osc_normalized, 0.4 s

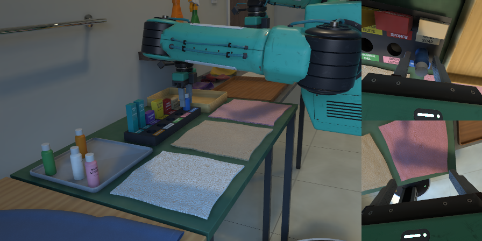R 431 -257 989, 0 0 -100, 0 -100 0, 110. L 636 -79 812, 0 0 -100, 11 -99 0, 45. Base. Camera -68 942 1173, 55 -77 -33, -82 -57 -6

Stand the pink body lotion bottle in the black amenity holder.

[0.000, 0.000, 0.000, 0.000, 0.000, 0.000, -1.00, 0.000, 0.001, 0.031, 0.000, 0.000, 0.000, 0.18, 0.000, 0.000, 0.000]
